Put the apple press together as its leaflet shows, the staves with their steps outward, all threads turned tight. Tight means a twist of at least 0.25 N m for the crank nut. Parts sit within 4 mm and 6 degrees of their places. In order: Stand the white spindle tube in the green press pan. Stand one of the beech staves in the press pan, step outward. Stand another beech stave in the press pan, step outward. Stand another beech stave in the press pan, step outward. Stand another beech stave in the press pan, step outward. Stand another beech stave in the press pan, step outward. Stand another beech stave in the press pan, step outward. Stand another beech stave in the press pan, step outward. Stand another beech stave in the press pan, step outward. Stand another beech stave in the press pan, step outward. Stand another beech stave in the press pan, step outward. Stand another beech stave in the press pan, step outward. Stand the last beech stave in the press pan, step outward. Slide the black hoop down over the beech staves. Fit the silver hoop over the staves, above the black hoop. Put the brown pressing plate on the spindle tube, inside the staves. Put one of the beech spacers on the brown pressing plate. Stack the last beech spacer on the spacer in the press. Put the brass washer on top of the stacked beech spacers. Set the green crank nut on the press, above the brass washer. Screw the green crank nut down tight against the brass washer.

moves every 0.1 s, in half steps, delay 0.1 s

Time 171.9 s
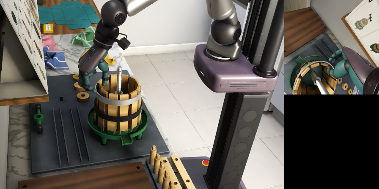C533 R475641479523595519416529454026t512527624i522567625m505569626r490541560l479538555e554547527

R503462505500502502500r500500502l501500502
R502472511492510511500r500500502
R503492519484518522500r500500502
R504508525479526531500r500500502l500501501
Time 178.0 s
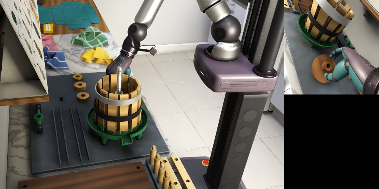C533 R490679534500600500439500421060t515509624i524584625m507585626r490540566l479539560e541557597

R502510500t500506500i500495500m500495500
R502522500
R500532500t500506500i500495500m500495500
R500532500t500504500i500495500m500495500
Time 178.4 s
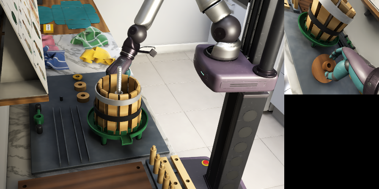C533 R490681534500600500439500421051t515514624i524579625m507581626r490540566l479539560e540559598

R500522500t500504500i500495500m500494500
R502510500t500504500i500495500m500494500
Rt500504500i500495500m500494500
Rt500504500i500495500m500494500
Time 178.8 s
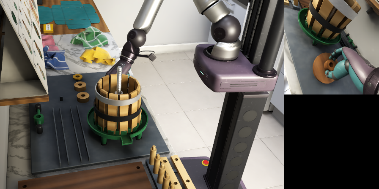C533 R490685534500600500439500421039t515519624i524573625m507573626r490540566l479539560e537563600

Rt500504500i500495500m500494500
Rt500504500i500495500m500494500
Rt500501500i500499500m500499499
Rt501511498i499496499m499495498r500500499l500500499
Rt502523494i499491497m499490495r500500497l500500497
